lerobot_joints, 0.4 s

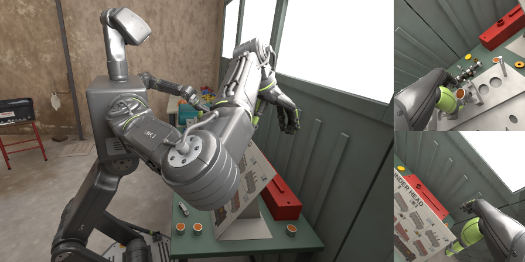R joints 109 76 -74 119 86 -91 42, 412 -326 1188, -1 -1 -100, 100 1 -1, 96, tips 15 -12 123, 21 106 124, 4 106 125, -13 107 122, -28 104 102. L joints 81 73 -90 120 58 -51 42, 471 275 965, 5 -1 -100, -97 26 -5, 14, tips 15 -26 124, 15 -66 125, 6 -45 63, -10 -43 56, -22 -42 51. Torso joints 449. Base. Camera 39 -737 1403, 32 86 -40, 94 -34 3
{"right_j1.pos": 109.3, "right_j2.pos": 76.5, "right_j3.pos": -73.8, "right_j4.pos": 119.5, "right_j5.pos": 86.2, "right_j6.pos": -91.5, "right_j7.pos": 41.7, "right_grip.pos": 100, "right_thumb_x.pos": 15.0, "right_thumb_y.pos": -12.1, "right_thumb_z.pos": 123.1, "right_index_x.pos": 21.1, "right_index_y.pos": 105.7, "right_index_z.pos": 124.2, "right_middle_x.pos": 4.0, "right_middle_y.pos": 106.4, "right_middle_z.pos": 125.3, "right_ring_x.pos": -12.5, "right_ring_y.pos": 106.7, "right_ring_z.pos": 121.6, "right_little_x.pos": -28.1, "right_little_y.pos": 104.4, "right_little_z.pos": 102.2, "left_j1.pos": 81.3, "left_j2.pos": 73.2, "left_j3.pos": -90.4, "left_j4.pos": 119.6, "left_j5.pos": 57.7, "left_j6.pos": -51.3, "left_j7.pos": 42.3, "left_grip.pos": 15, "left_thumb_x.pos": 14.8, "left_thumb_y.pos": -25.8, "left_thumb_z.pos": 123.8, "left_index_x.pos": 14.9, "left_index_y.pos": -65.6, "left_index_z.pos": 124.9, "left_middle_x.pos": 6.4, "left_middle_y.pos": -44.9, "left_middle_z.pos": 63.0, "left_ring_x.pos": -10.0, "left_ring_y.pos": -42.6, "left_ring_z.pos": 56.1, "left_little_x.pos": -21.9, "left_little_y.pos": -41.7, "left_little_z.pos": 51.3, "t1.pos": 449.0, "forward.pos": 0.0, "left.pos": 0.0, "turn_left.pos": 0.0}

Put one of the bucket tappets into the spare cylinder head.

{"right_j1.pos": 109.3, "right_j2.pos": 76.5, "right_j3.pos": -73.8, "right_j4.pos": 119.5, "right_j5.pos": 86.2, "right_j6.pos": -91.5, "right_j7.pos": 41.7, "right_grip.pos": 100, "right_thumb_x.pos": 14.9, "right_thumb_y.pos": -12.0, "right_thumb_z.pos": 123.1, "right_index_x.pos": 21.1, "right_index_y.pos": 105.6, "right_index_z.pos": 124.3, "right_middle_x.pos": 3.9, "right_middle_y.pos": 106.3, "right_middle_z.pos": 125.3, "right_ring_x.pos": -12.6, "right_ring_y.pos": 106.7, "right_ring_z.pos": 121.6, "right_little_x.pos": -28.2, "right_little_y.pos": 104.3, "right_little_z.pos": 102.2, "left_j1.pos": 80.9, "left_j2.pos": 73.1, "left_j3.pos": -90.5, "left_j4.pos": 119.5, "left_j5.pos": 57.2, "left_j6.pos": -51.0, "left_j7.pos": 42.5, "left_grip.pos": 0, "left_thumb_x.pos": 16.1, "left_thumb_y.pos": -42.8, "left_thumb_z.pos": 119.1, "left_index_x.pos": 17.3, "left_index_y.pos": -50.3, "left_index_z.pos": 120.0, "left_middle_x.pos": 6.4, "left_middle_y.pos": -44.9, "left_middle_z.pos": 62.9, "left_ring_x.pos": -10.1, "left_ring_y.pos": -42.8, "left_ring_z.pos": 55.8, "left_little_x.pos": -21.2, "left_little_y.pos": -41.0, "left_little_z.pos": 51.4, "t1.pos": 449.0, "forward.pos": -0.2, "left.pos": 0.2, "turn_left.pos": 0.0}
